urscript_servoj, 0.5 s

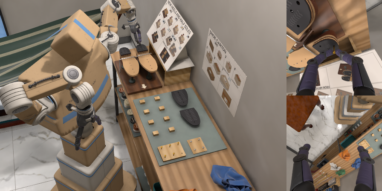R joints 160 30 -118 115 -77 58 77, 278 -238 500, 0 0 -100, 0 100 0, 126, tips 0 -74 146, 0 74 147. L joints 77 127 -121 56 -41 41 -36, -80 769 187, 30 10 -95, -32 95 0, 6, tips 0 11 146, 0 -11 147. Torso joints 594. Base. Camera 897 -883 1619, -35 61 -72, 86 51 1
servoj([2.7968, 0.5183, -2.0535, 2.0080, -1.3513, 1.0092, 1.3370]) # right
rq_move(0) # right
set_thumb([0.000, -0.074, 0.146]) # right
set_index([0.000, 0.074, 0.147]) # right
servoj([1.3448, 2.2188, -2.1060, 0.9812, -0.7163, 0.7141, -0.6330]) # left
rq_move(243) # left
set_thumb([0.000, 0.011, 0.146]) # left
set_index([0.000, -0.011, 0.147]) # left
set_torso([0.594])
set_base([0.000, 0.000, 0.0000])

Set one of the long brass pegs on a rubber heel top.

servoj([1.3712, 2.2124, -2.1344, 0.9704, -0.7058, 0.7086, -0.6349]) # left
rq_move(255) # left
set_thumb([0.000, 0.008, 0.145]) # left
set_index([0.000, -0.004, 0.145]) # left
set_base([0.000, 0.000, 0.0001])
